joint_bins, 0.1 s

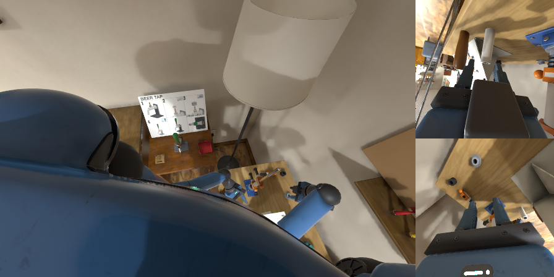R joints 28 -10 117 7 -102 -116, 365 -337 224, 13 6 -99, -99 1 -13, 38. L joints -41 -4 72 57 -66 80, 224 -133 96, -35 -71 -61, 90 -44 0, 46. Torso joints 788. Base. Camera 90 27 996, 44 20 -87, 41 -91 0

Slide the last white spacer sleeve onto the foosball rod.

128 128 128 128 128 128 102 126 132 117 132 134 122 125 128 128 128 128
